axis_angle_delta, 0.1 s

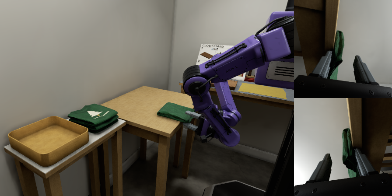R 385 -44 745, 97 22 9, 9 0 -100, 57. L 379 90 744, 98 -19 8, -9 -1 100, 54. Base. Camera 156 920 1149, 46 -82 -34, -87 -50 4

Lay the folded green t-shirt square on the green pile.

right position: -0.1 0.0 -0.3; rotation: 0.05 -1.00 0.08 3.4; gripper: 5.4
left position: -0.1 0.1 -0.3; rotation: 0.05 -0.99 -0.15 3.5; gripper: 5.2
base: 0.0 0.0 0.0
